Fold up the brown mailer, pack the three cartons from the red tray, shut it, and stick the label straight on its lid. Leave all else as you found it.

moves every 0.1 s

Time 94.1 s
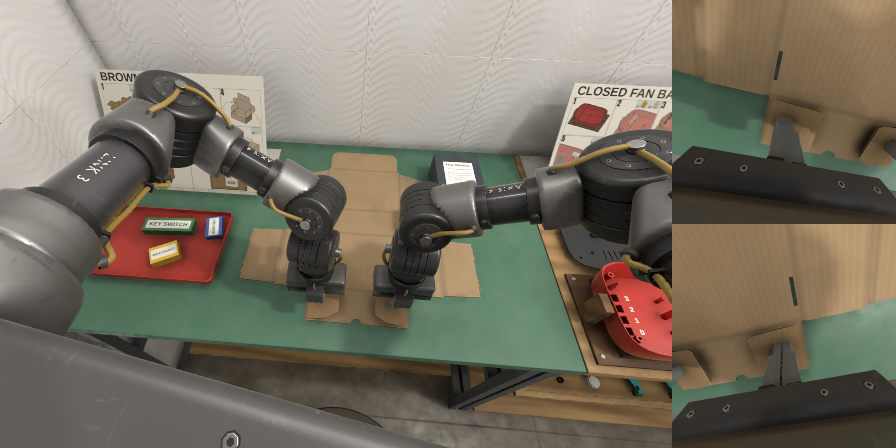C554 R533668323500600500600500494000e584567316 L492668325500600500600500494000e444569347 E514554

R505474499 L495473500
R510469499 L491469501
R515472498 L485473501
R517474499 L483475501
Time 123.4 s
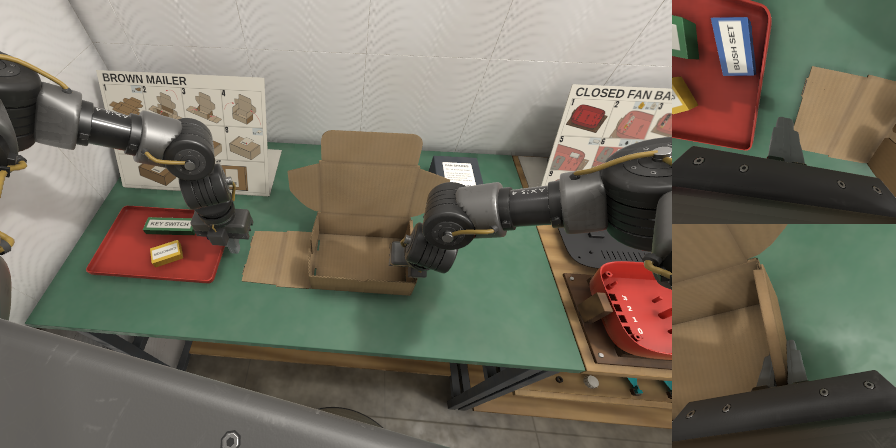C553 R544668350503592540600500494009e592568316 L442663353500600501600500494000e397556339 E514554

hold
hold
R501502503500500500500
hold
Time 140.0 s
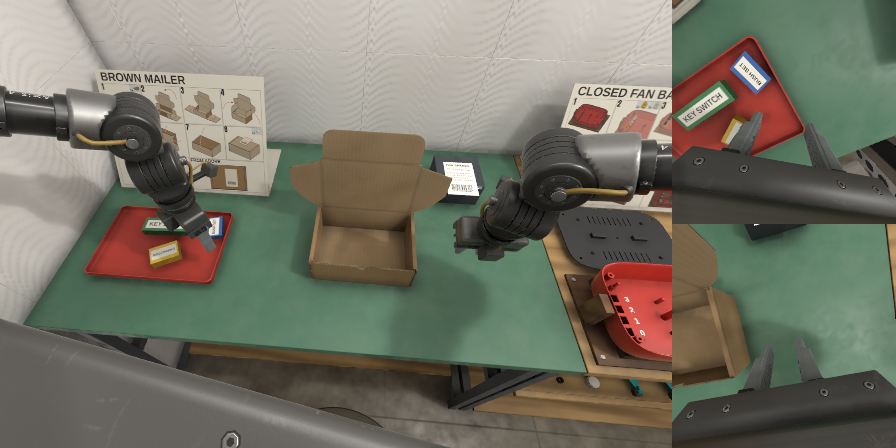C554 R569644343502596528600500493031e618547305 L424650351501600502567500426059e380548327 E514554

L438512503499523501500
L438516503499522501500
L442517503499520501500e477512474
L463512502499513501500e485512482
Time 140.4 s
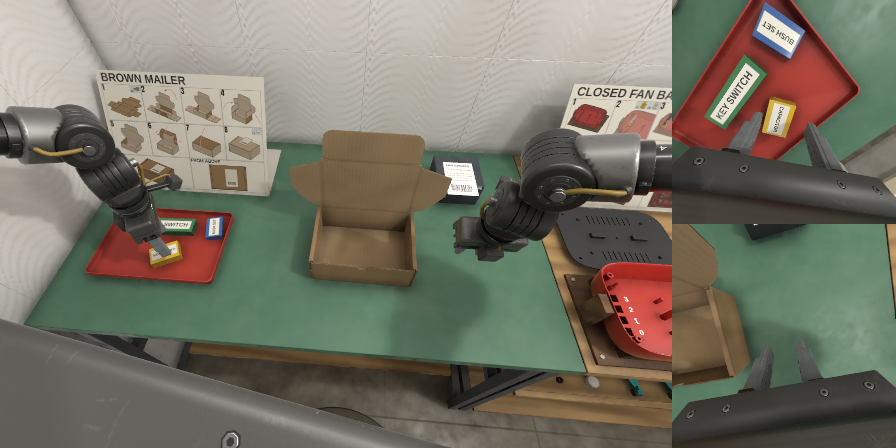C554 R569644343502596528600500493031e618548305 L401657352501600500543500410059e369552315 E514554

L485505500500506501500e495506494
Le500501500
hold
hold
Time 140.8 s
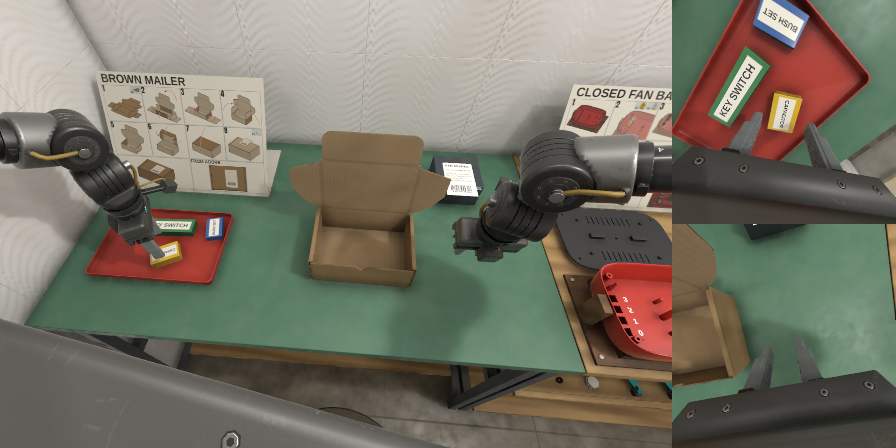C554 R569645343502596528600500493031e617548305 L399658352500600500541500409059e366553314 E514554

L500500500
hold
L500499500
hold
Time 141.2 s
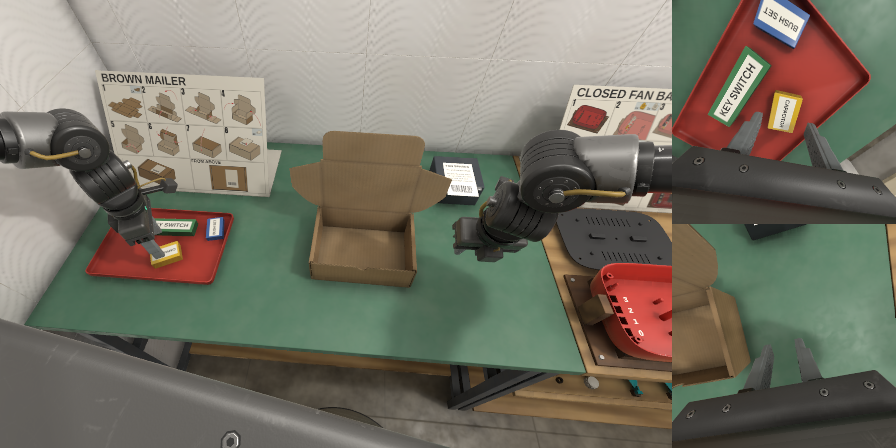C554 R569645343502596528600500493031e618548305 L399658352500600500541500409059e367553314 E514554

hold
hold
hold
L499511499
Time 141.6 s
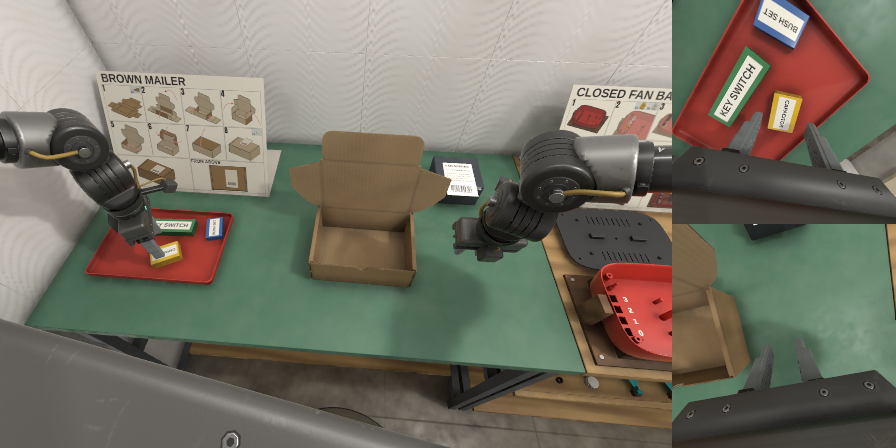C554 R569645343502596528600500493031e618548305 L399658352500600500541500409059e367553314 E514554

L498522499
L498528498
R500500500 L499525500500500500497
L500519500500500500496
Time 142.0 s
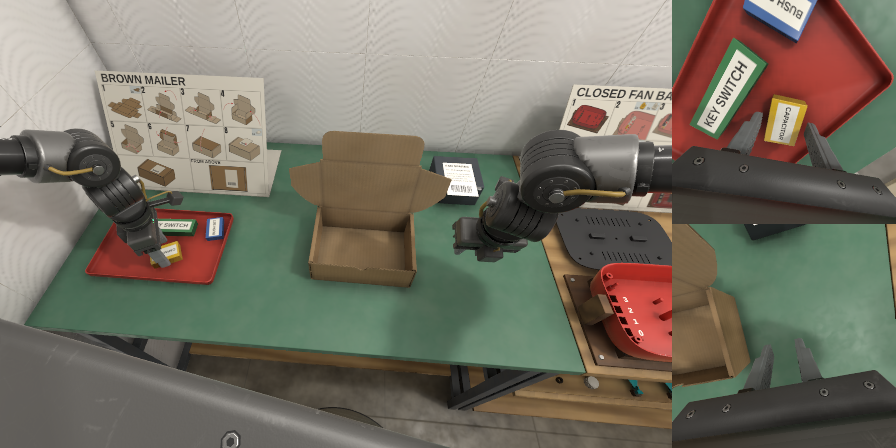C554 R569645343502596528600500493031e618548305 L398668352500600500541500409059e369558316 E514554

L500512500
hold
hold
hold
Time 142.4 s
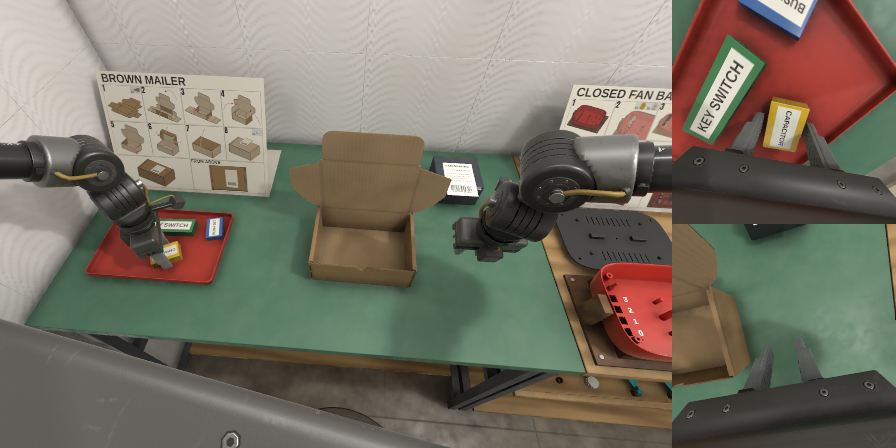C554 R569645343502596528600500493031e618548305 L398670352500600500541500409055e370559317 E514554

L500500500500500500497
L500500500500500500496
L500500500500500500497
hold
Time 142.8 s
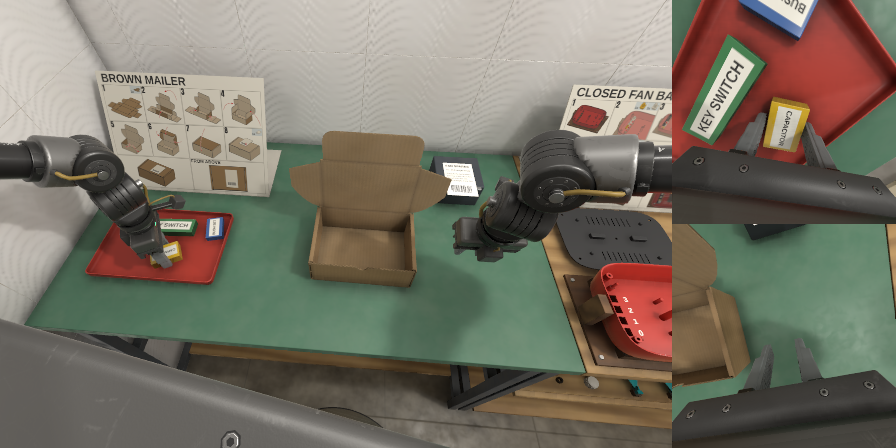C554 R569645343502596528600500493031e618548305 L398670352500600500541500409049e370559316 E514554

L500500499500500500497
hold
L500500500500500500497
hold
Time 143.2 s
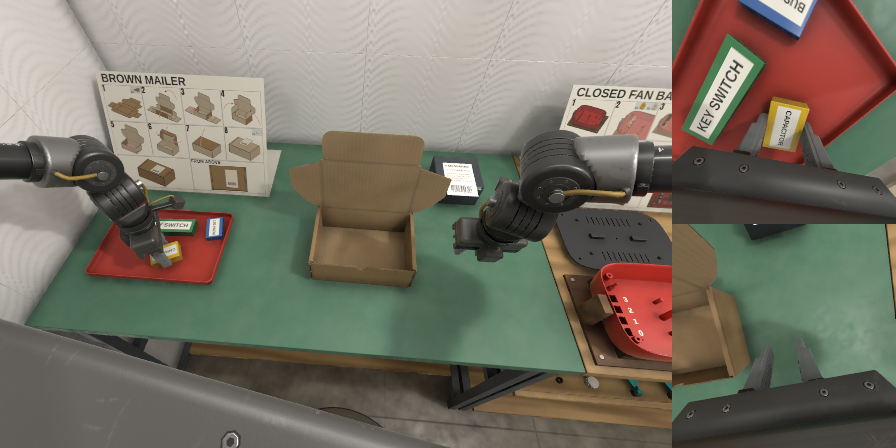C554 R569645343502596528600500493031e618548305 L398670352500600500541500409045e370559316 E514554

hold
hold
L501500500500500500497
L501500500500500500496
L500500499500500500508
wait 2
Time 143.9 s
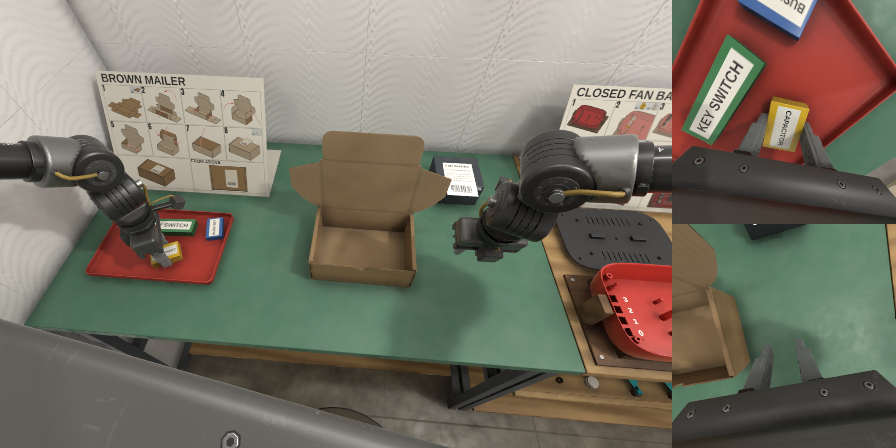C554 R569645343502596528600500493031e618548305 L398670352500600500541500409044e370559316 E514554

L500500500
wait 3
L502482500500499500500
L507465500500498500500
L522459499500492500500
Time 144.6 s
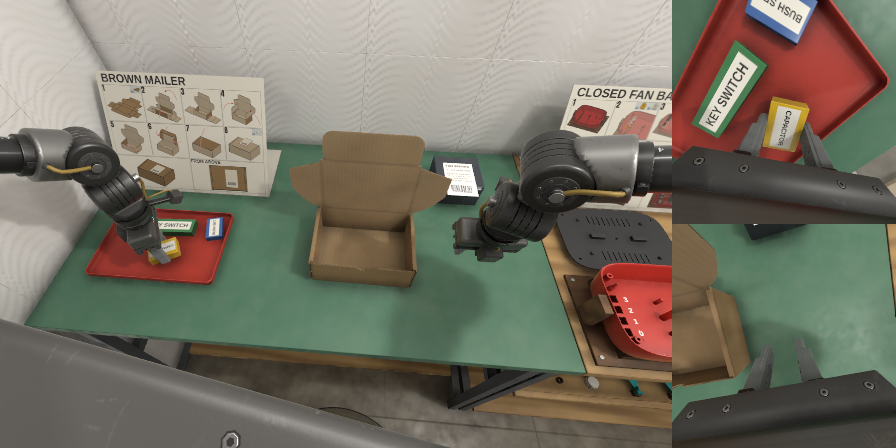C554 R569645342502596528600500493031e618548305 L400664352500600500542500409044e368556315 E514554

L539467497500486500500
L554475496500481500500e520492522
L561480496500479500500e530492530
L566485496500477500500
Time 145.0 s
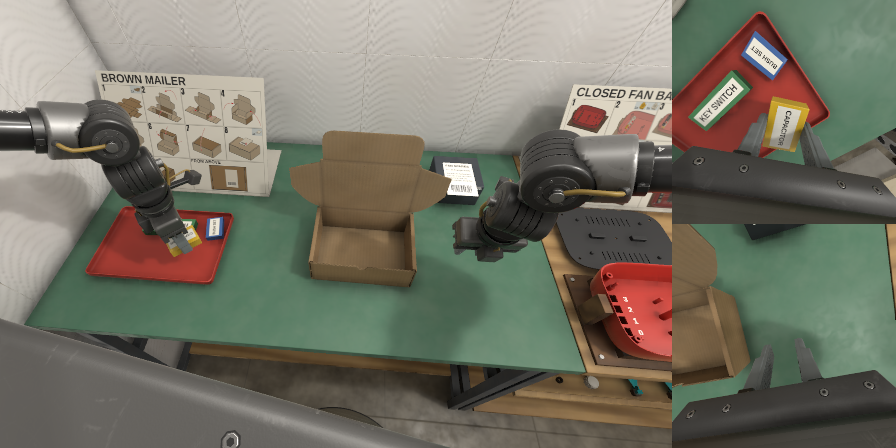C554 R569645343502596528600500493031e618548305 L418653351500600500562500421044e374552322 E514554

L567488495500476500500
L567492493499475500500
L567492494500475499500
L568493495500476499500e556501530
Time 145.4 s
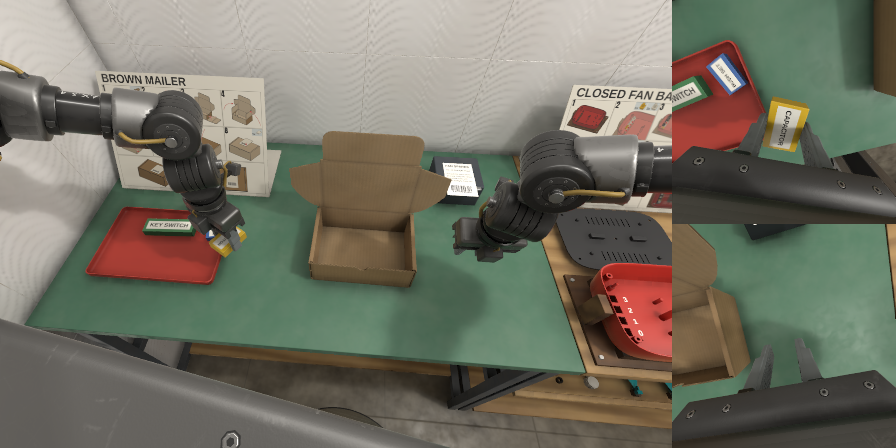C554 R569645343502596528600500493031e618548305 L446649349500600500584500446044e393553336 E514554

L566494495500477500500e559498527
L567495496500479500500
L567497496500482500500e565497519
L567499497500487500500e569495515
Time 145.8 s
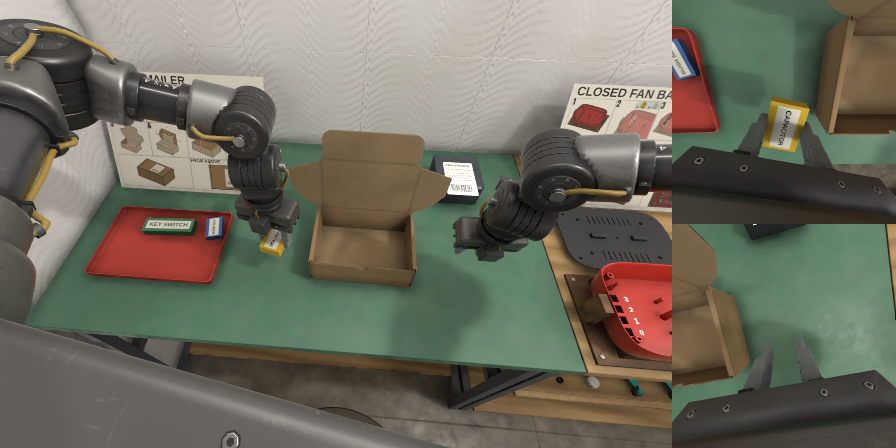C554 R569644343502596528600500493031e618547305 L472646348500600500596500473044e417552346 E514554

L567501498500490500500e569498510
L567502498500493499500e564503504
L567502498500494499500
L567503498500495499500
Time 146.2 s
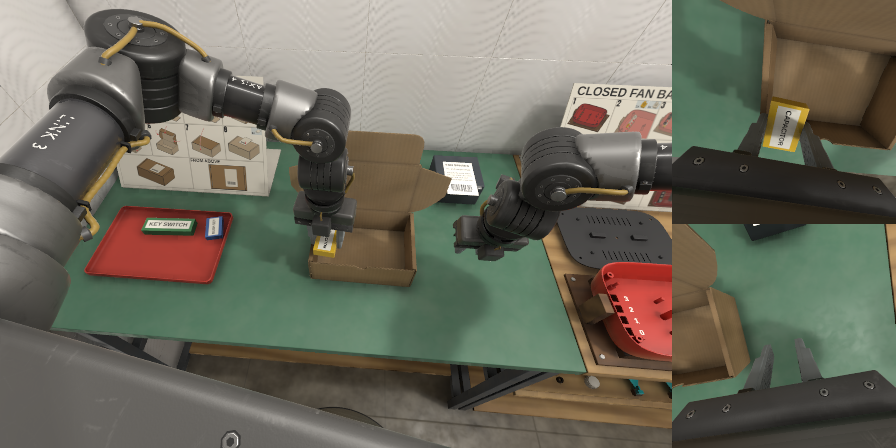C554 R569644343502596528600500493031e618547305 L499647348500600500599500484044e444552349 E514554

L567504498500495500500
L567503499501495500500
L562503498501495500500
L541502499
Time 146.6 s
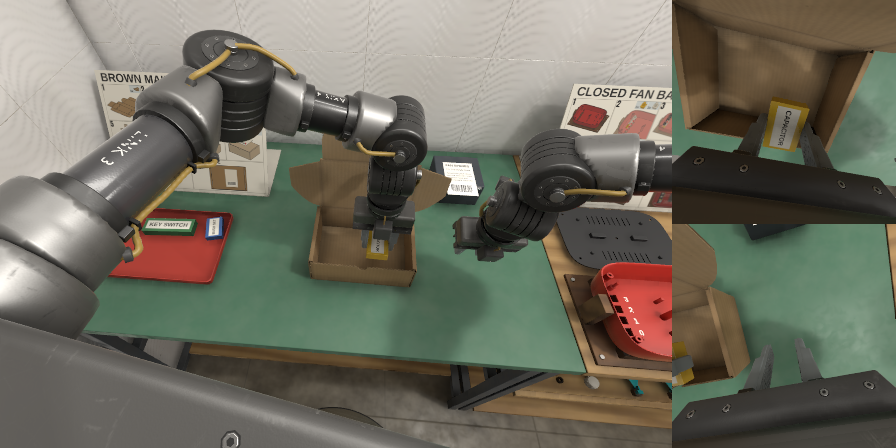C554 R569644343502596528600500493031e618547305 L526649347500600500600500491044e471556344 E514554

L516500500
L500500501
L497500500500500499500
L498500500
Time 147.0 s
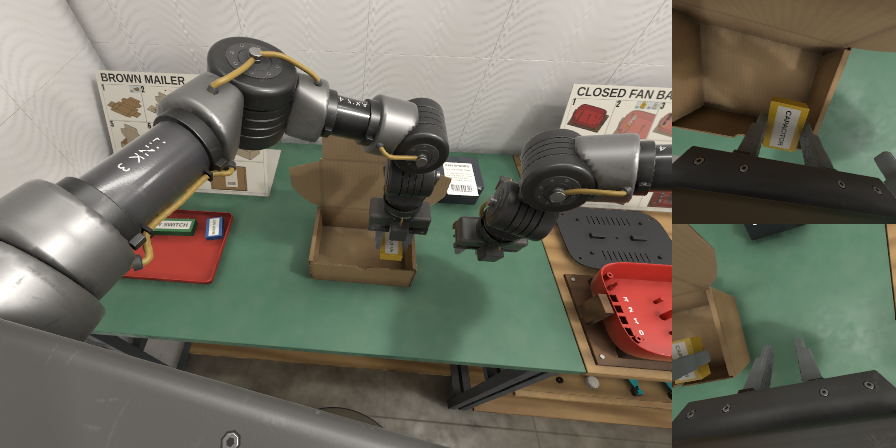C554 R569644343502596528600500493031e618547305 L530649347500600500600500492044e475556342 E514554

hold
L501510500
L499527500
L498542500
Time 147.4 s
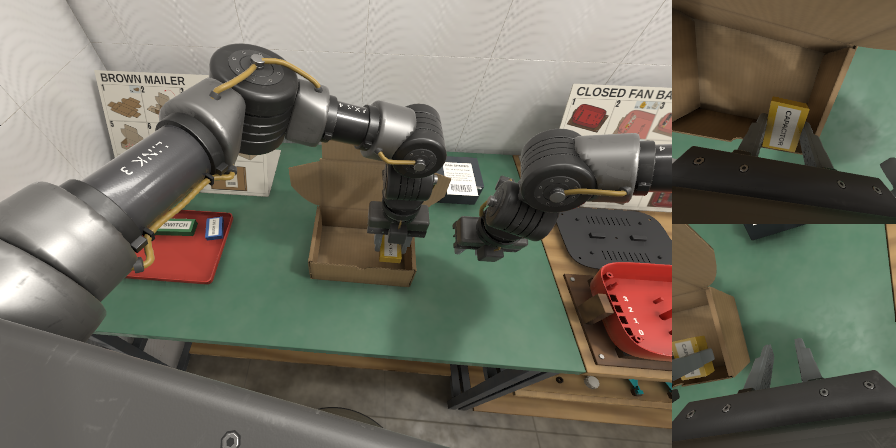C554 R569644343502596528600500493031e617548305 L530653348500600500600500492044e475559342 E514554

L498547501500499500500
L498539501
L499525500
L501512499501500500510
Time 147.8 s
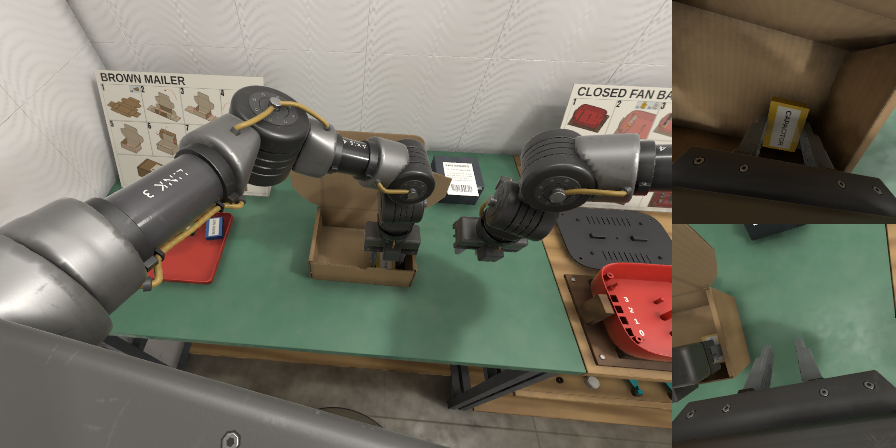C554 R569644342502596528600500493031e618547305 L529669348500600500600500493044e477570339 E514554

L500504499500500500508
L499501500500500500500
hold
hold
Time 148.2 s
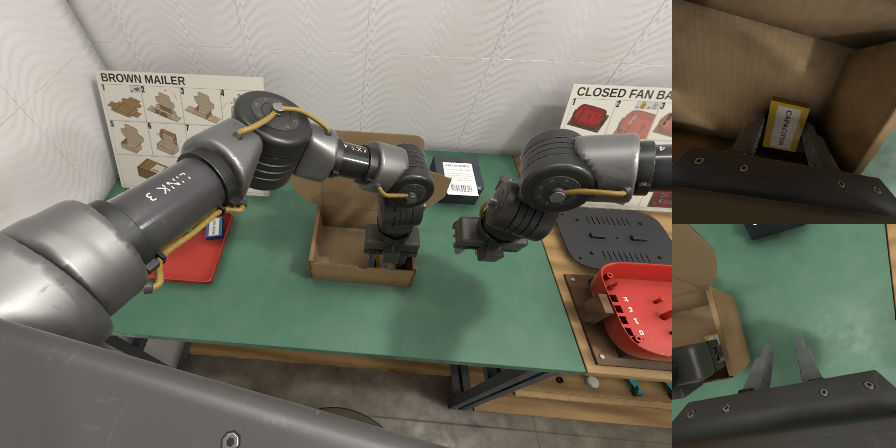C554 R569644343502596528600500493031e618548305 L530670348500600500600500493052e478571339 E514554

hold
hold
hold
hold
L500476500e497480506
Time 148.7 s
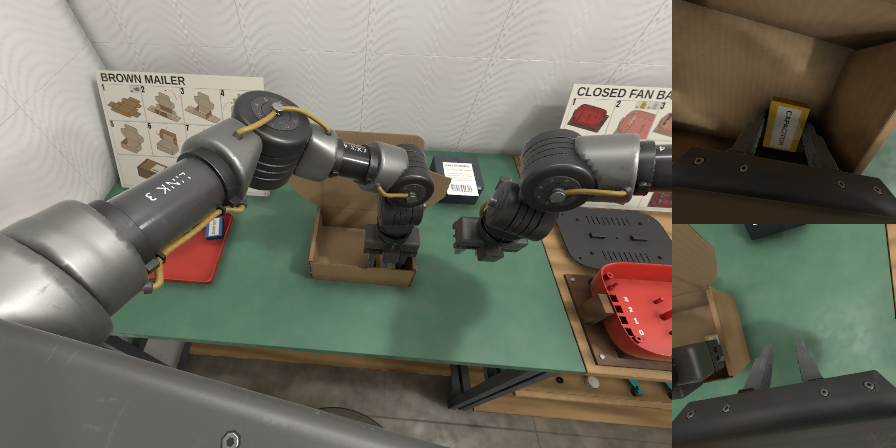C554 R569644343502596528600500493031e618547305 L529670347500600500600500493052e477571339 E514554

L499453500
L492444501501501500500
L482455500501502500500
L466469502501504499500
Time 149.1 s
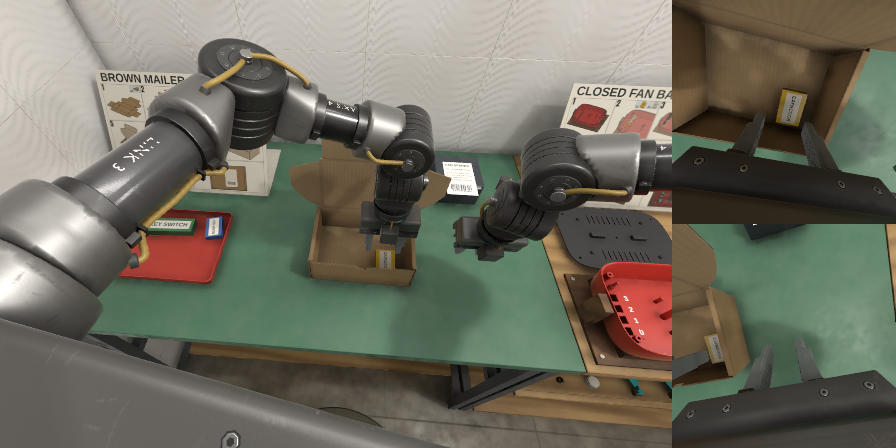C554 R569644343502596528600500493031e617547305 L525650348500600502600500491052e471557344 E514554

L452481504501505499500
L441491505501505499500
L436496505502506500500
L435498505502506500500
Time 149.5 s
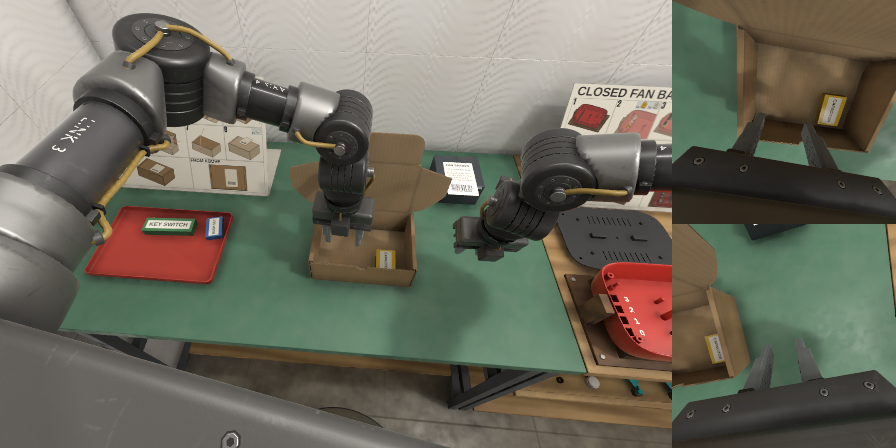C554 R569644343502596528600500493031e618547305 L501646349502600504598499483052e449553348 E514554

L435498505502506500500e437491502
L436498506502508499500
L436499507502511499500
L438500510502515499500
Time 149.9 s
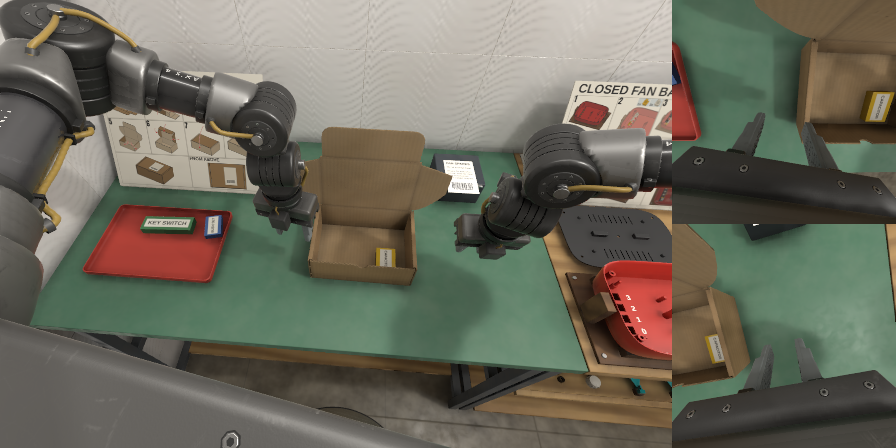C554 R569642343502596528600500494031e618546305 L475644352504600507595498470052e422548347 E514554

L439503511502518499500
L441504514502522499500e439496479
L441505515501526499500
L442505516501528499500
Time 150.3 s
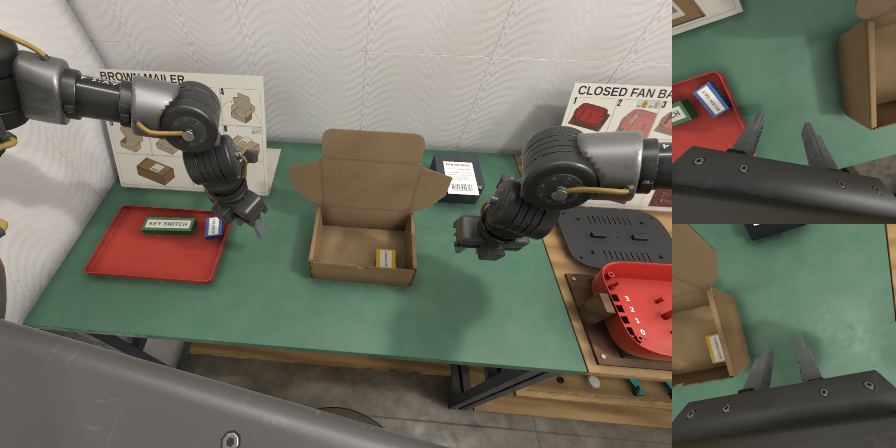C554 R569643343502596528600500493031e618547305 L451647357508599507581498442052e397548339 E514554

L442506516501528498500
L442505517502528498500
L442505517502529498500e465498474
L443505516502529499500e473496479
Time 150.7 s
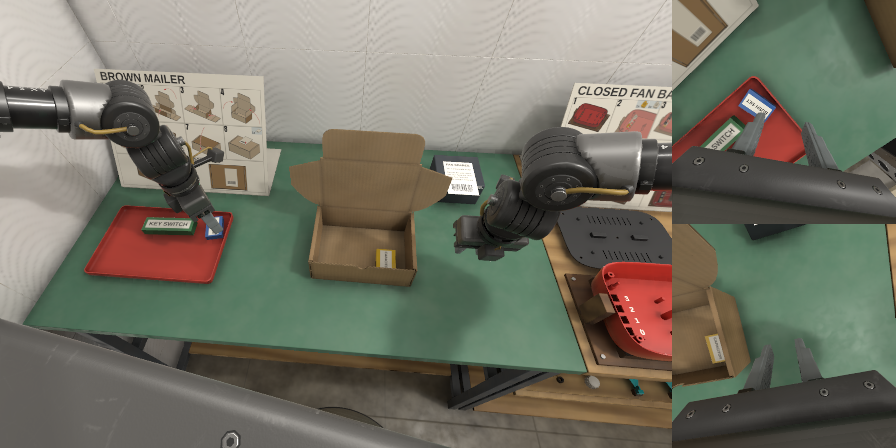C554 R569644343502596528600500493031e618547305 L428649363513599505552497415052e380549327 E514554

L442506516502528499503e478497482
L442509516502528499500
L441511517501527498500e489509489
L441514517501527499500
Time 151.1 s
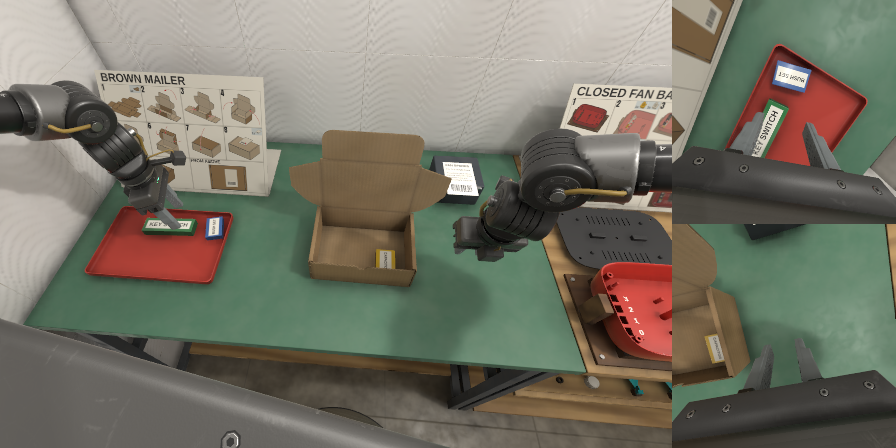C554 R569644343502596528600500493031e618547305 L404653369517599501517498402055e373550321 E514554

L444516516502525499500
L464510511502517499500
L486504504
hold
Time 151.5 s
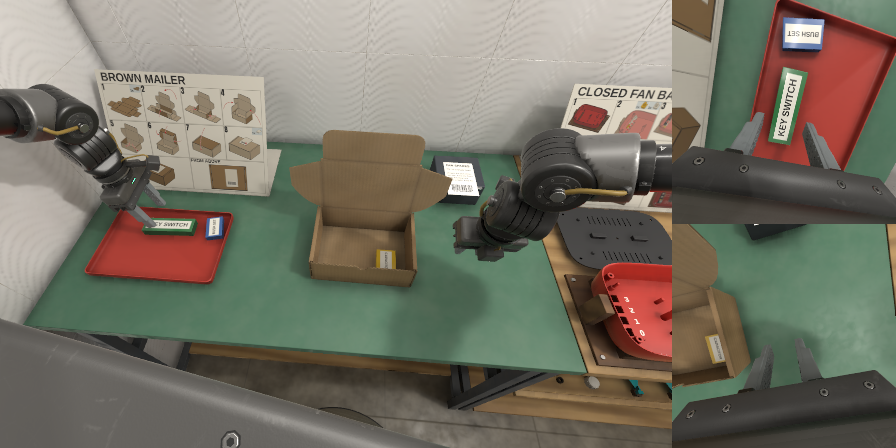C554 R569644343502596528600500493031e618547305 L392657373518598500498500400055e374553321 E514554

hold
hold
hold
L500511500500499501500
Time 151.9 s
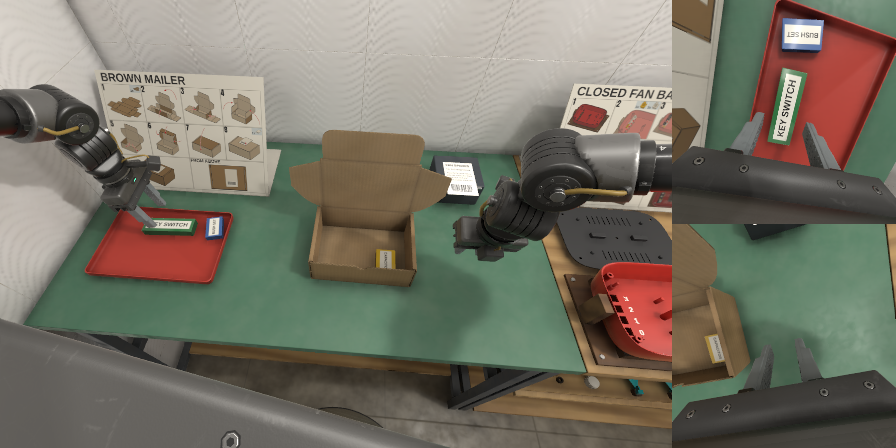C554 R569644343502596528600500493031e618547305 L392657373518598500498500400055e374553321 E514554

L501522499
L502527498
L501525499500500500497
L500519499
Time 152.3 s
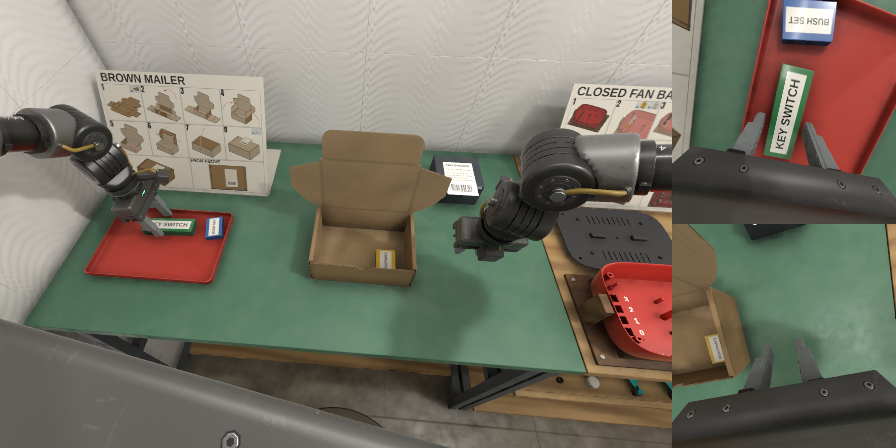C554 R569644343502596528600500493031e618547305 L392667372517599499499500400052e376558323 E514554

L500512500500500500497
L500505500
hold
hold
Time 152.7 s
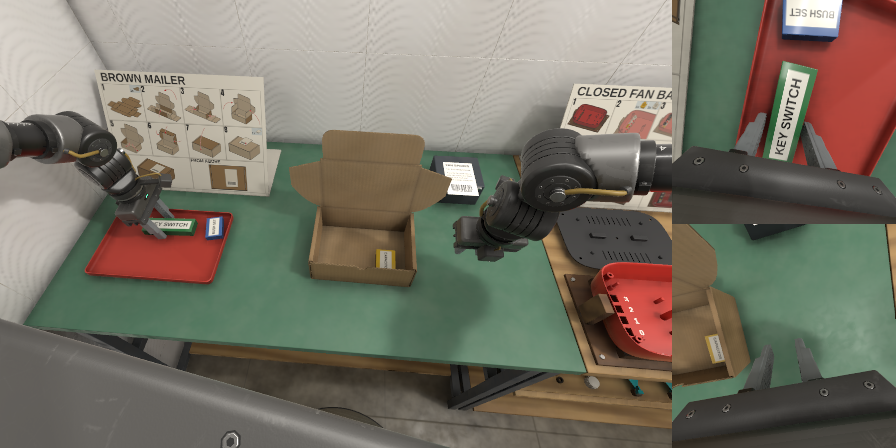C554 R569644343502596528600500493031e618547305 L392670372517599499499500400049e377560324 E514554

L500499500500500500497
L500499500500500500496
L500500500500500500497
hold
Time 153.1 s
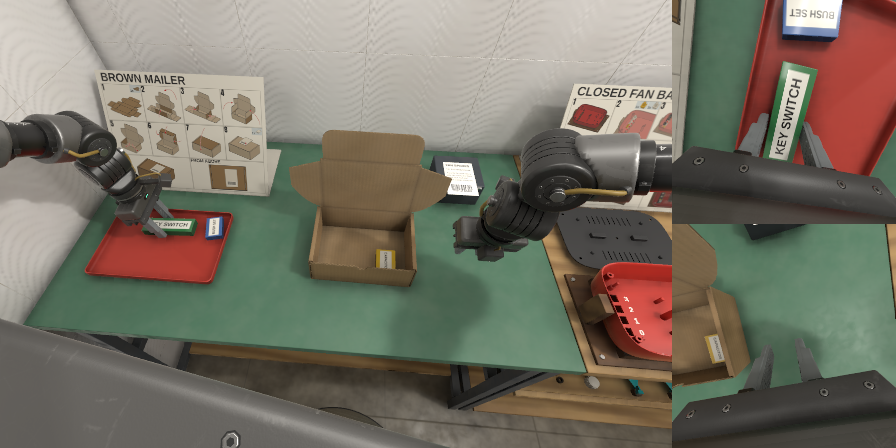C554 R569644343502596528600500493031e618547305 L392670372517599500499500400043e377560324 E514554

L500500500500500500497
hold
L500499500500500500497
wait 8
L501499499
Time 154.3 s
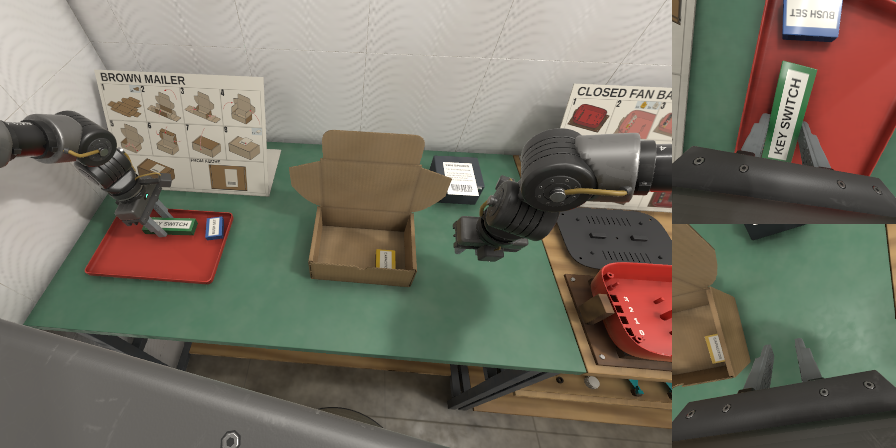C554 R569644343502596528600500493031e618547305 L392670372517599499499500400039e377560324 E514554

hold
hold
hold
L501482499500499500500
L506466498500497500500
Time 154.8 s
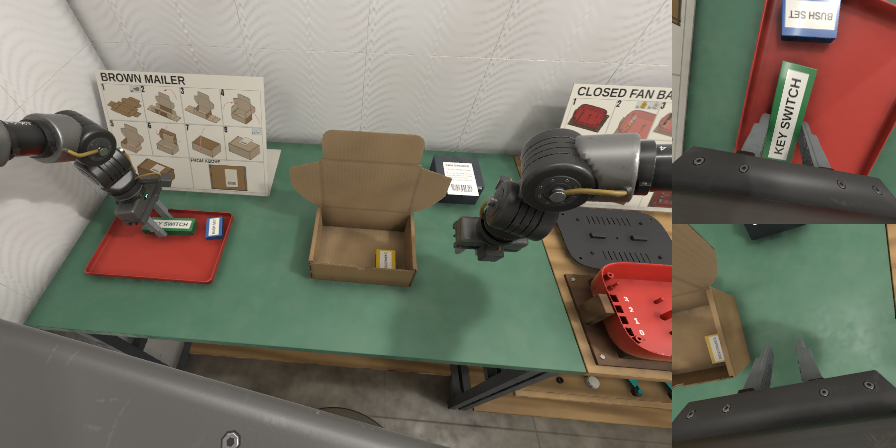C554 R569644343502596528600500493031e618547305 L392668372517599499499499400039e377559323 E514554

L521460495501490500500
L537468489500483500500
L550476486500477500500
L557481485500474500500e500493500
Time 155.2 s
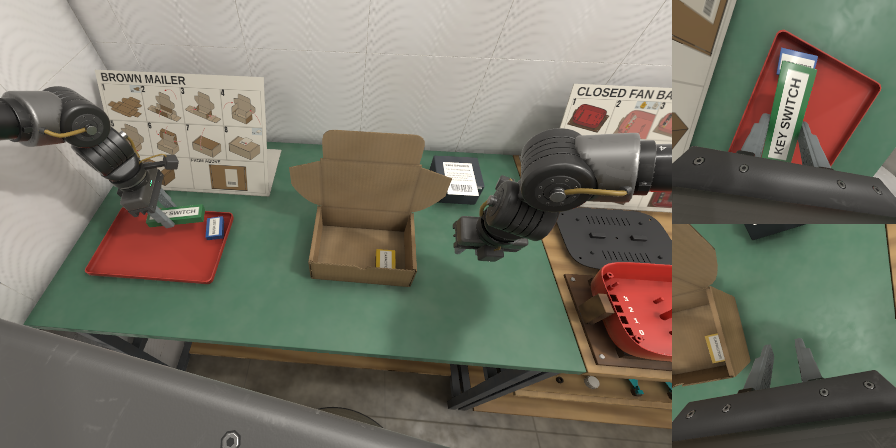C554 R569644343502596528600500493031e618547305 L405654369517599504520501402039e372552319 E514554

L561486484500473500500e508494508
L562489484499472500500
L562491484499471499500
L561493484500471499500
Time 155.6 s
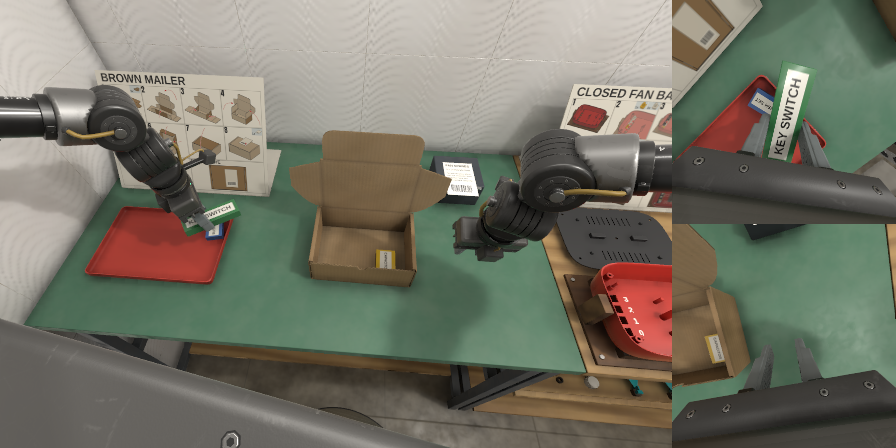C554 R569644343502596528600500493031e618548305 L429650363514599509555500417039e377551324 E514554

L561494483500471499500
L560495483500471500500
L560494484499471500500e553498533
L561495485499473500500
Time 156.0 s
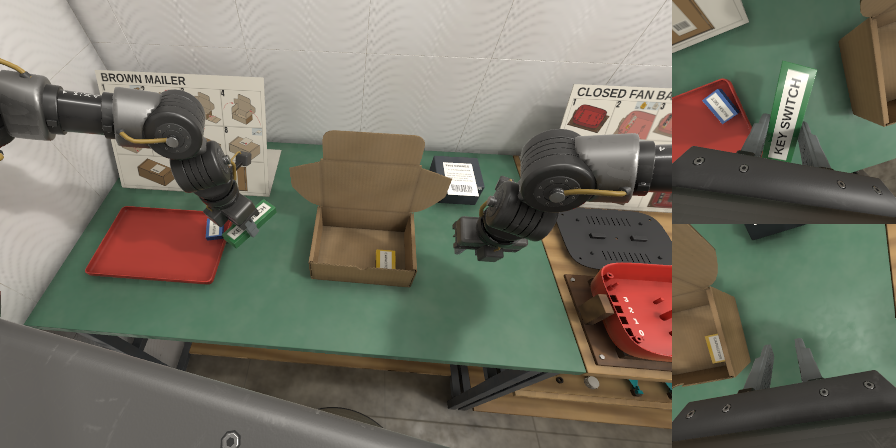C554 R569644343502596528600500493031e618548305 L454647357509598515583500445039e394553337 E514554

L561496488500476500500
L563498490500479500500
L563500493500482500500
L565502496500485500500
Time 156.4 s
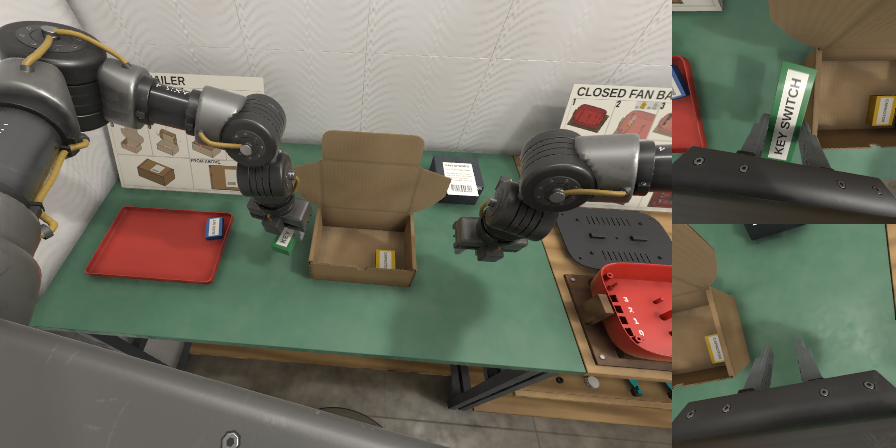C554 R569644343502596528600500493031e618548305 L479646353505599516596500472039e421554347 E514554

L565504498500488500500e573500507
L566504499500490500500e573493502
L565503500500491500500e571494496
L562503500500491500500
